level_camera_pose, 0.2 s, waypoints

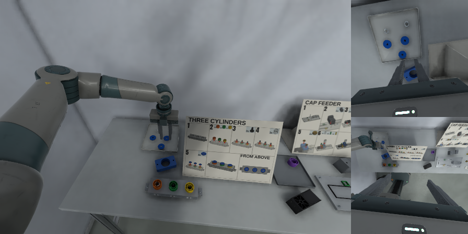R 278 -4 296, 0 100 0, 98 0 -22, 128. L -51 589 510, 0 100 -1, 100 0 -9, 34. Base. Camera 701, 0 66 75, 100 0 0
R570499324500600500598500478128 L487647377500600499600500491034 B500500500

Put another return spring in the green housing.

L490648398500600500600500491034
